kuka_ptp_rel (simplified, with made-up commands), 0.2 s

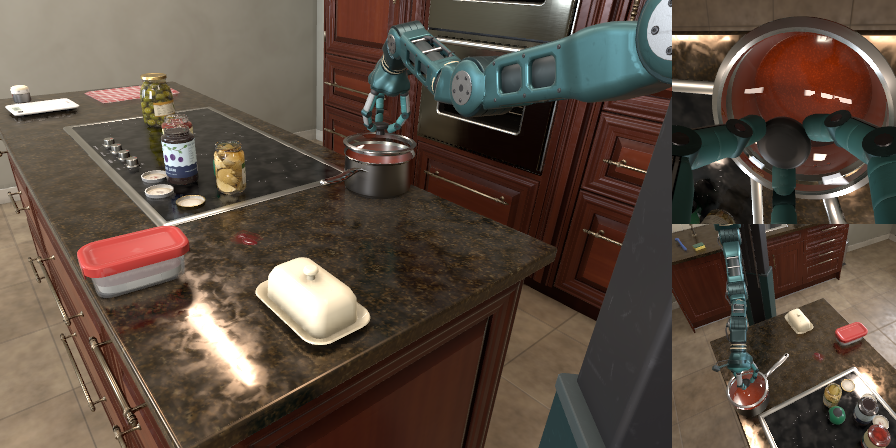R joints -28 64 43 -12 -53 -163, 714 320 163, 24 11 -97, -93 -24 -26, 32, tips 0 -24 152, 21 12 152, -22 13 152. Torso joints 728. Camera -445 298 478, 88 10 -46, 12 -99 2

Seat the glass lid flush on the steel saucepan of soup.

PTP_REL {A1 -0.03, A2 -1.61, A3 1.56, A4 -0.50, A5 0.98, A6 0.17}
GRIP(17.3)
